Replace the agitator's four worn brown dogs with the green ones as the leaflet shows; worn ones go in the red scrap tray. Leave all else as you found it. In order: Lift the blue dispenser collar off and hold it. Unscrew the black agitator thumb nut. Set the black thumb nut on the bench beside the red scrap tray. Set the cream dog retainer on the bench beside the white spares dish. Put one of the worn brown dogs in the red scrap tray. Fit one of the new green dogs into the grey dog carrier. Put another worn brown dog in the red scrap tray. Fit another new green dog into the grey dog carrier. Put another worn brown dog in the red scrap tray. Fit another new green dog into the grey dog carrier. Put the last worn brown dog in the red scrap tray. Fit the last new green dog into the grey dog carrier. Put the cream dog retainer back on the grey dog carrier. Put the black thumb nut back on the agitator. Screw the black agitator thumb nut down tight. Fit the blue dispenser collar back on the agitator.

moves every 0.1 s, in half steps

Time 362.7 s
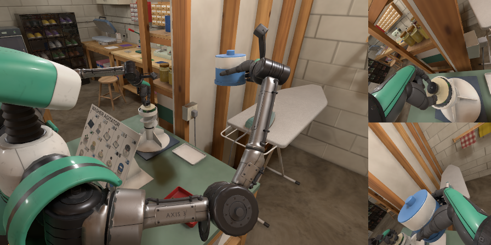C530 R544554432441537571577500564091t515489623i520595626m503595626r487593622l472594607e523593326 L451618510501600499487499401019t515477624i515429625m506457574r490460566l478461559e364572465

L500498500501508502500t500497500i500504500
L497500500500574503500t500500501i500499500
L493500500498600501500t500496499i500505499
L496500501498604501500t500490498i501511498m500500497r500500497l501499498e446518491
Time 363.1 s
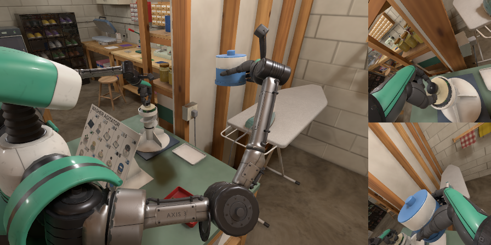C530 R544554432441537571577500564091t515489623i520595626m503595626r487593622l472594607e523593326 L451618510499600500454499411018t515475625i515428625m506457574r490460566l478461560e358574464

L498500501500600500500t501485496i502517496l501499497
L503500498499598498500t501488497m500500497
L504500495499598498500t501488497i503517496m500500497r500500497l501500497
L505498494499598498500t499489497m500500497r500500497
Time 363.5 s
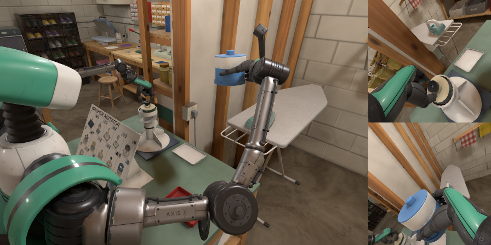C530 R544554432441537571577500564091t515489623i520595626m503595626r487593622l472594607e523593326 L450618512499600500407499464013t518471624i514430625m506457571r490460563l479460557e355578464

L504498492497602500500t497489497m500500497l500500498e554506509
L503498490497604500500t495489497m500500497r500500497l500500498
L503498488497600500500m500500497l500500498
L501498484497594500500t498492498m500500497r500499497l500499498
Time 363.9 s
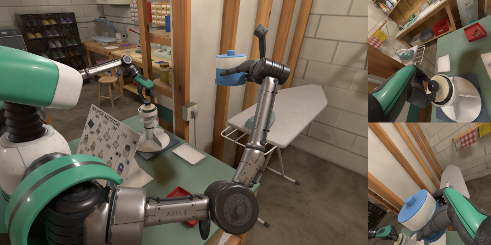C530 R545554433441537571577501564091t515489623i520595626m503595626r487593622l472594607e523593326 L452618513499600500406499534012t516470623i514429626m506457567r490460559l479460554e371579466

L499498488499574498500t499490497m500500497l500499498
L497498490497540500500m500499498
Lt497488496i503518495m500499498r499499498l500499499
hold
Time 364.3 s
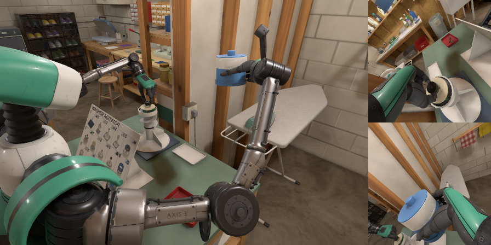C530 R545554432441537571577500564091t515489623i520595626m503595626r487593622l472594607e523593326 L452618512500600500422500562015t517472624i514430626m506456564r490459557l479459552e385579465

hold
Lt499493498i502510498
Lt500499500i500501500r501500501
Lt500501500i500499500m500500501
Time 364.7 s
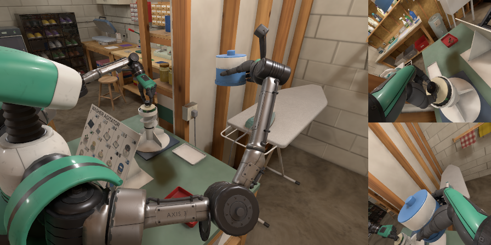C530 R545554432441537571577500564091t515489623i520595626m503595626r487593622l472594607e523593326 L452618512500600500422500562016t516473624i514429626m506456563r490458556l478459551e385579465

Lt500502500i500499500
L498500497500502500500t500502500i500499500
Lt500503500i500498500
Lt500503500i500498500
hold
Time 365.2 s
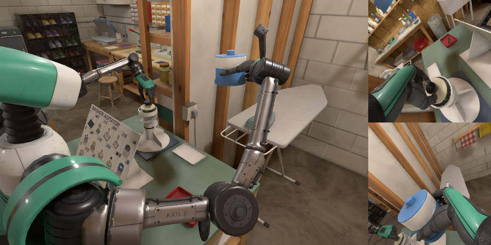C530 R545554432441537571577500564091t515489623i520595626m503595626r487593622l472594607e523593326 L451618511500600500422500563021t516476624i514425626m506456564r491458557l478459552e385579465

Lt500503501i501500500m500501503r499501502l500501501
Li501501500m500501506r499501504l501503503
L500498500500484500500t499502501i501502500m500500506l500502505
L499498498500452500500t499501500m500500506l500500504e422498509
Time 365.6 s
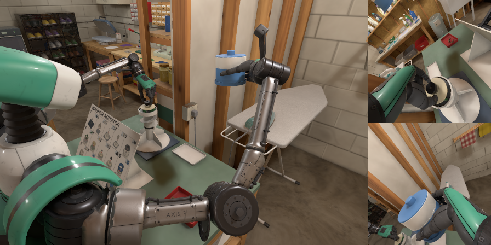C530 R545554432441537571577500564091t515489623i520595626m503595626r487593622l472594607e523593326 L452618511500600500420500559023t516479625i515426626m506457569r490459560l479461554e383579465

L496498498502428499500m500500505r500500502l500500503
L495498496502414499500r500500502l501501502
L496500498502404499500r500500502l501501503
L499498498500400497500r500500502e422486489
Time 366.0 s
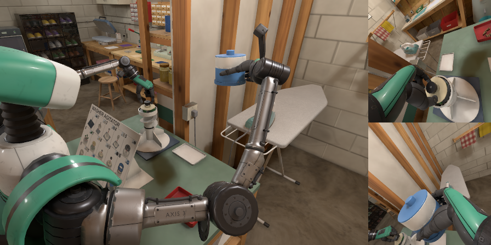C530 R544554432441537571577500564091t515489623i520595626m503595626r487593622l472594607e523593326 L451618511499600500401499511023t515479625i515426626m506457573r490459563l479461558e361579465

L500500497500402497500i500501499r500500502
L500500497502404499500r500500502
L499498498502404499500i500501499
L499498498502404499500
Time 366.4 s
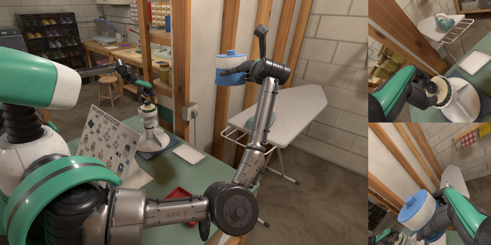C530 R545554432441537571577500564091t515489623i520595626m503595626r487593622l472594607e523593326 L451618511500600499418499442023t515479625i515426625m506457574r490459565l479462559e354576463

L502498499502400499500e538474504
L502498499501390502500i500500501
L502496499501384502500
L503500500501384502500e604478502
